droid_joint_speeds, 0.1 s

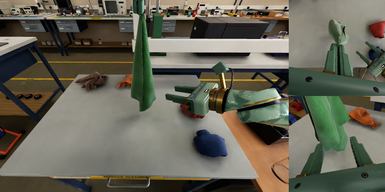R joints 84 66 -74 140 52 -41 58, 490 -105 1010, 63 69 -36, 74 -67 -1, 50. L joints 138 1 -77 53 158 -147 101, 544 14 1244, 26 0 -96, -24 -97 -7, 2. Torso joints 230. Base. Head 0 43. Camera 197 0 1268, 73 0 -68, 0 -100 0

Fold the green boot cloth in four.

[-0.04, 0.00, -0.01, -0.01, -0.05, 0.02, 0.01, 0.55, 0.10, 0.01, -0.27, 0.00, -0.04, 0.32, -0.80, 1.00, 0.011, 0.000, 0.000, 0.00, 0.00, 0.00]
